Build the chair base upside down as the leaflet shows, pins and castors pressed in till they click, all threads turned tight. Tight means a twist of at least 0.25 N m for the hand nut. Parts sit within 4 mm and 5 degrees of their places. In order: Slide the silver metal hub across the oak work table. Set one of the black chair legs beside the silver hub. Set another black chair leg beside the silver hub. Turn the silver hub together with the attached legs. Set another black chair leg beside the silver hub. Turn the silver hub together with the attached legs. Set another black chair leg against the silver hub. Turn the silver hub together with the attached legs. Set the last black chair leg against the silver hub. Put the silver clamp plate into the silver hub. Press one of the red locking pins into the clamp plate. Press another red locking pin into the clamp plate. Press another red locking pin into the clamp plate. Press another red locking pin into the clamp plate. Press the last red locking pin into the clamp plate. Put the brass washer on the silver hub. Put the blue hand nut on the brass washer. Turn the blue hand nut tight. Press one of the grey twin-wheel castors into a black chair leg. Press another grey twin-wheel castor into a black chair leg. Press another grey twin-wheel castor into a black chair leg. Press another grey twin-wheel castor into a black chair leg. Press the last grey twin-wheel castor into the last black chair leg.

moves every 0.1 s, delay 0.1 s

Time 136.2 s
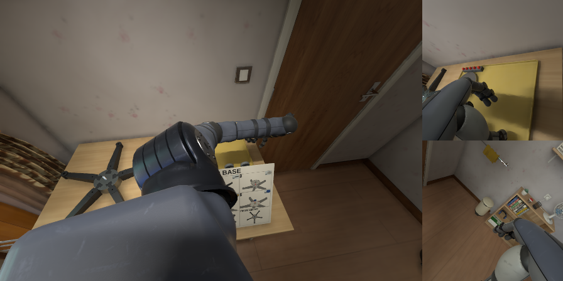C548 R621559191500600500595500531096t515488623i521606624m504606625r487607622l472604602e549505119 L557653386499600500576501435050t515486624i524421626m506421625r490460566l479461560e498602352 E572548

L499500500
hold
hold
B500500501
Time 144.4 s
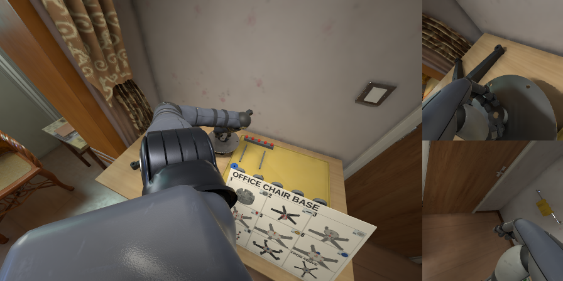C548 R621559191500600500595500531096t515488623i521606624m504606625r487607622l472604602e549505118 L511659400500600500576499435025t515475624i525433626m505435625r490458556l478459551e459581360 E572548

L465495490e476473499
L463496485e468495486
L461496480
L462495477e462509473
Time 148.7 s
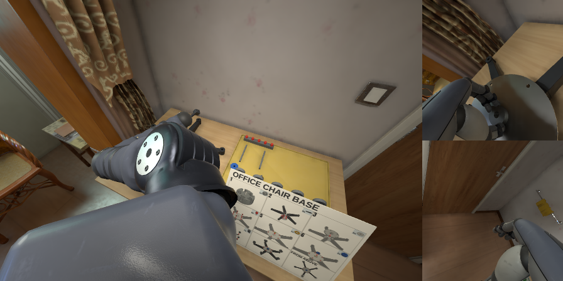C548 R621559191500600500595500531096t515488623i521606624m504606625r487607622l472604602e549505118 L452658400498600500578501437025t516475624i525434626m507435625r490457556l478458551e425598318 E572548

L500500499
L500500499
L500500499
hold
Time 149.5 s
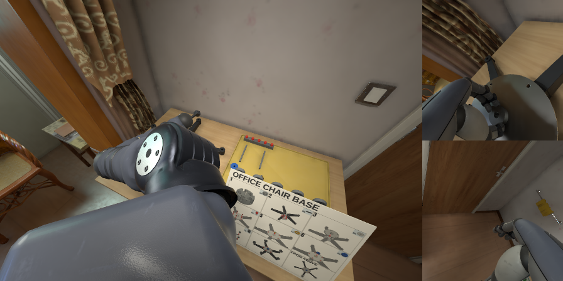C548 R621559191500600500595500531096t515488623i521606624m504606625r487607622l472604602e549505118 L452660400497600500578502437025t516475624i525434626m507435625r490457556l478458551e426599319 E572548

L501508499
L501508499
L501506499
L501504499
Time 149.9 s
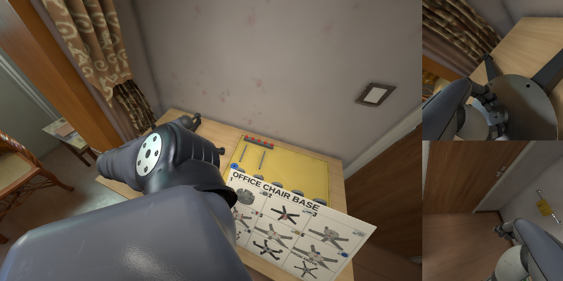C548 R621559191500600500595500531096t515488623i521606624m504606625r487607622l472604602e549505118 L452664400497600498578501437025t516475624i525434626m507435625r490457556l478458551e427600319 E572548

L501502499
L501501499
hold
hold
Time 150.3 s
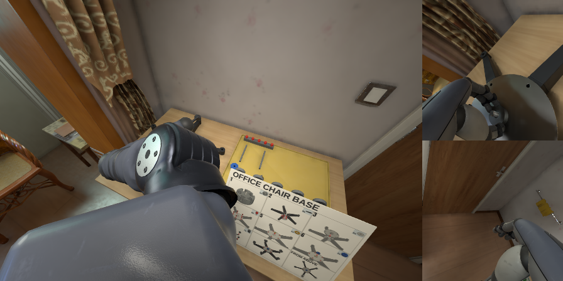C548 R621559191500600500595500531096t515488623i521606624m504606625r487607622l472604602e549505118 L452667400497600498578501437025t516475624i525434626m507435625r490457556l478458551e428601319 E572548

hold
L501497499501499499500
hold
L501498500e499498502
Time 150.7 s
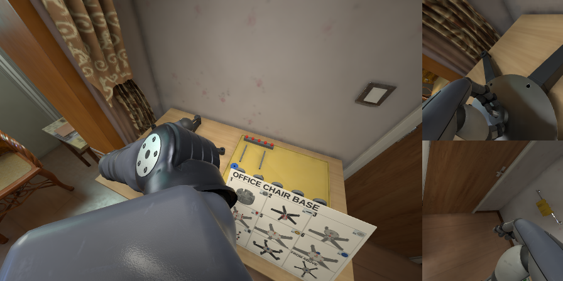C548 R621559191500600500595500531096t515488623i521606624m504606625r487607622l472604602e549505118 L452667399498600499578501438025t516475624i525434626m507435625r490457556l478458551e428601318 E572548

L501500500e499498502
hold
hold
hold
Le495488508
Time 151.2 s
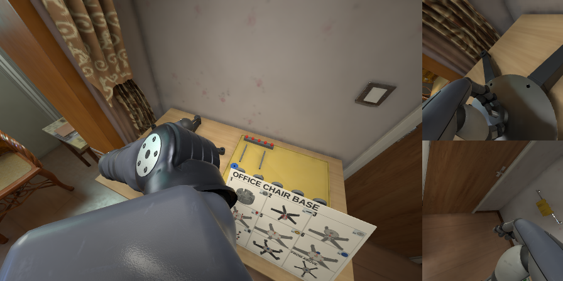C548 R621559191500600500595500531096t515488623i521606624m504606625r487607622l472604602e549505118 L452667400498600499578501438025t515475624i525434626m507435625r490457556l478458551e428601319 E572548

Le490475517
Le490469521
Le492469521
Li496519493e495472519
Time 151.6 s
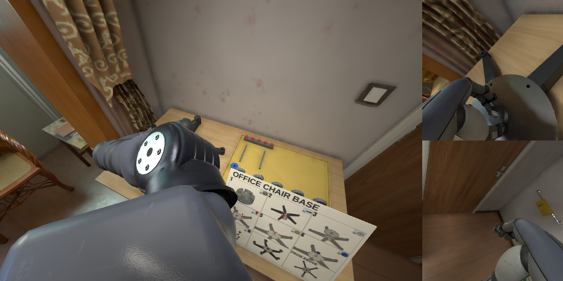C548 R621559191500600500595500531096t515488623i521606624m504606625r487607622l472604602e549505118 L452667400498600499578501438025t515475624i525434626m507435625r490457556l478458551e424590327 E572548

hold
Le500493505
hold
hold
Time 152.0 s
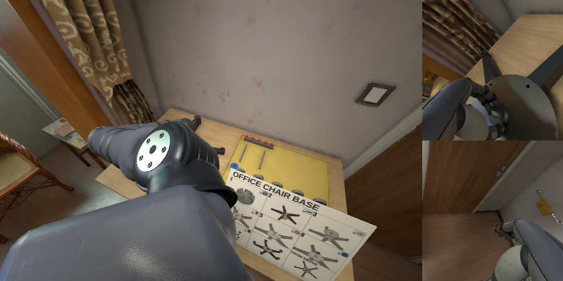C548 R621559191500600500595500531096t515488623i521606624m504606625r487607622l472604602e549505118 L452667400498600499578501438025t515475624i524434626m507435625r490457556l478458551e424585329 E572548

hold
L501500499t503480494i498512496m500507497
Lt501495499i499503499m500502499
Lt500501500i500499500m500499500
Lt500503500i500498500m500498500
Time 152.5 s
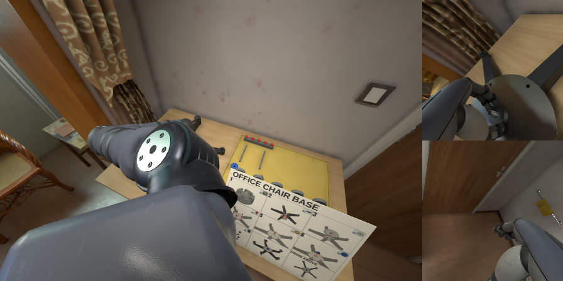C548 R621559191500600500595500531096t515488623i521606624m504606625r487607622l472604602e549505119 L452668400498600499578501438026t515475624i524432626m507434625r490457556l478458551e424585330 E572548

Lt500504500i500497500m500497500
Lt500505500i500496500m500495500r500500501l500500501
Lt500510500i499489500m500487500r500501504l500502504
Lt500508500i499491500m500488500r500503505l500501503
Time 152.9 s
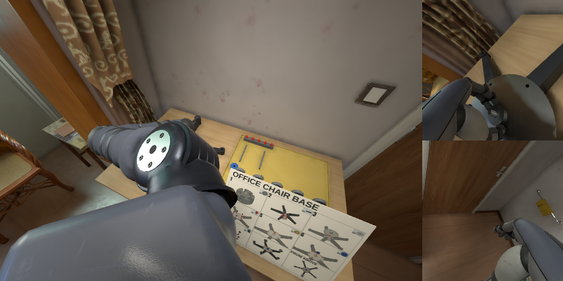C548 R621559191500600500595500531096t515488623i521606624m504606625r487607622l472604602e549505119 L453668400498600499578501438034t515479624i524429626m506430625r490457556l478458551e424586330 E572548

Lt500505500m500493500r500502506l501501504
Lt500501500i500499500m500499500r500501503
L500495500r500500502l501502504
L504481500500501500500m500501500r500500502e497504493
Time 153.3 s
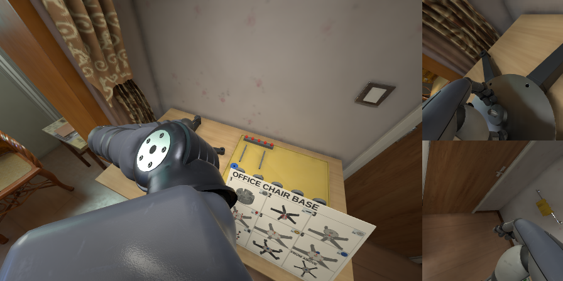C548 R621559191500600500595500531096t515488623i521606624m504606625r487607622l472604602e549505119 L452668400498600499578501438052t515486624i523420626m507419626r490460562l478460555e424586330 E572548

L514470500500503500500r500500502l501501503e499514487
L534469499500507500500r500500502e510527490
L551476500500510500500r500500502e521532500
L561486502500512500500r500500502l500500501e525523514
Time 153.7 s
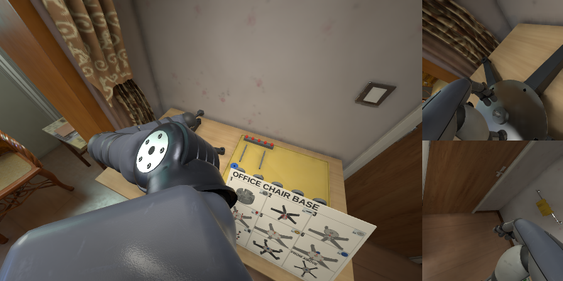C548 R621559191500600500595500531096t515488623i521606624m504606625r487607622l472604602e549505119 L460657400498600499575501434051t515486624i524420626m507420626r490460564l479461559e425591326 E572548

L564494502500513500500e526511524
L565498502500515500500e527504528
L564499501500515499500e528502528
L564499501500515499500e530501528
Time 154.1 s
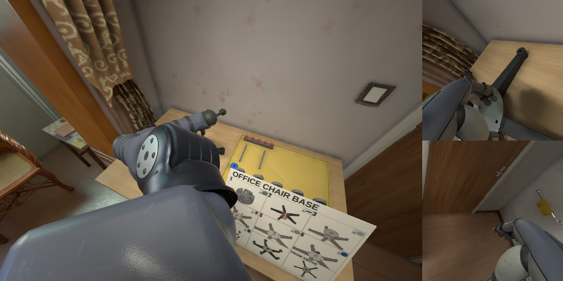C548 R621559191500600500595500531096t515488623i521606624m504606625r487607622l472604602e549505118 L486653400498600500561501421051t515486624i524420626m507420626r490460566l479461560e435597334 E572548

L564499500500516499500e533501527
L564500501499517499500e535501524
L564500501499517499500e538502521
L564500501500516499500e540504518
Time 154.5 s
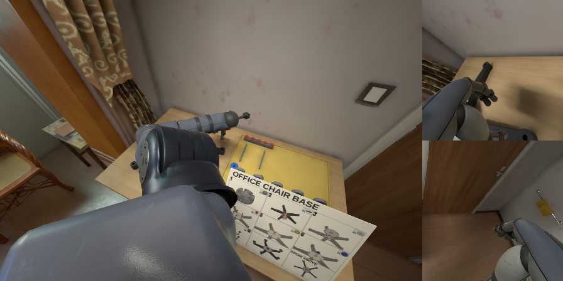C548 R621559191500600500595500531096t515488623i521606624m504606625r487607622l472604602e549505119 L513653401498600500541501409051t515486624i524420626m507420626r490460566l479461560e450598346 E572548

L563500501500516499500
L564500501500516499500
L564500500500516499500
L565500500500516499500
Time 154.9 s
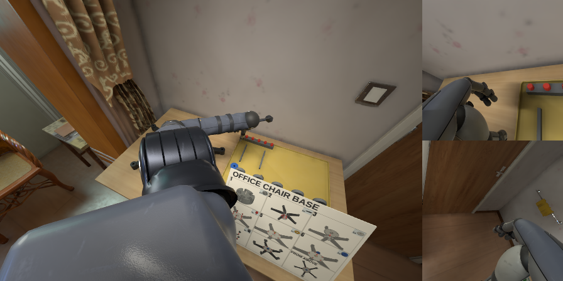C548 R621559191500600500595500531096t515488623i521606624m504606625r487607622l472604602e549505119 L540653401498600500518501402051t515486624i524420626m507420626r490460566l479461560e468600352 E572548

L565501500499515499500
L565503500499514499500
L562506500500514498500
L557512500500512498500
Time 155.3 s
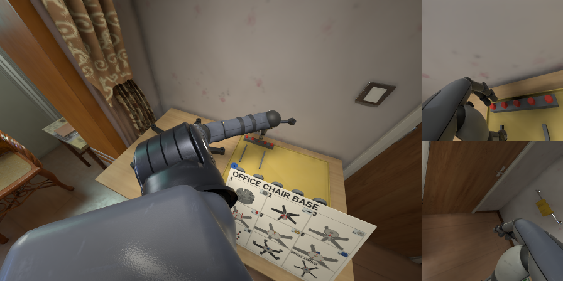C548 R621559191500600500595500531096t515488623i521606624m504606625r487607622l472604602e549505119 L571654401499600500494500400051t515486624i524420626m507420626r490460566l479461560e495605351 E572548

L546518500500509499500
L529523499500506499500
L514523499
L504515499
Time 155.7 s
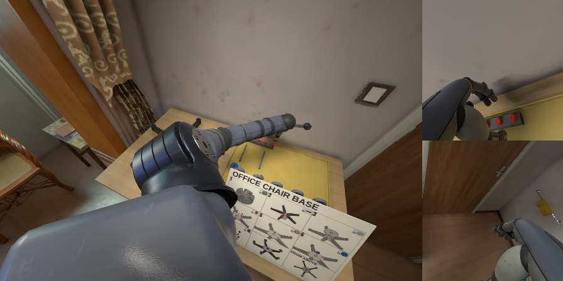C548 R621559191500600500595500531096t515488623i521606624m504606625r487607622l472604602e549505119 L587660402499600499482499402051t515486624i524420626m507420626r490460566l479461560e507605347 E572548

hold
L499501499501500500500
hold
L500500499500500500500
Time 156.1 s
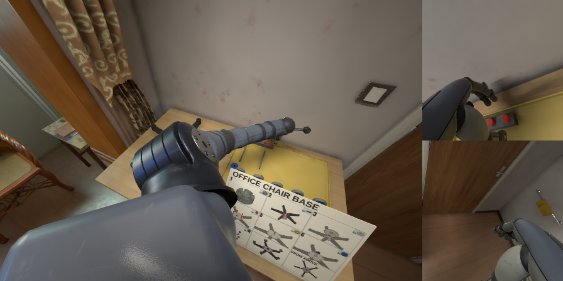C548 R621559191500600500595500531096t515488623i521606624m504606625r487607622l472604602e549505119 L589663402500600500482500402051t515486624i524420626m507420626r490460566l479461560e509606346 E572548

L500503500t500494500i500507500m500506500
L501513501t500495500i500505500
L502521500t501490499i500505499m500505499r500500499l500500499
L501521500t500497500i500506499m500504500r500499500l501500500
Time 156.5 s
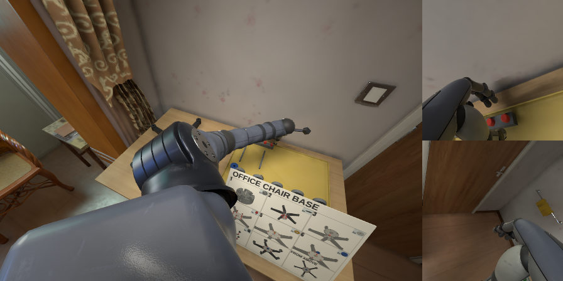C548 R621559191500600500595500531096t515488623i521606624m504606625r487607622l472604602e549505119 L589666402500600500482500402042t515482624i524425626m506425626r490460566l479461560e510606345 E572548

L500515500t500497500i500506500m500505500r500500501l501500500
L500507500t499498500r500500501
Lt500496500i500502500m500503500
Lt500490499i500505499m500505499r500500499l500500499
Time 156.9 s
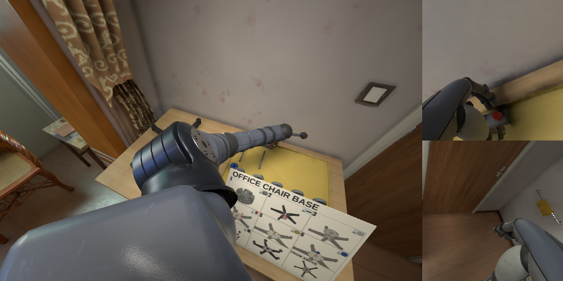C548 R621559191500600500595500531096t515488623i521606624m504606625r487607622l472604602e549505119 L589672402500600500482500402032t515478624i524431626m506430625r490460566l479461560e512607343 E572548

Lt500501500i500500499m500501500
Lt500501500i500499500l499500500
Ll500500501
L499501501
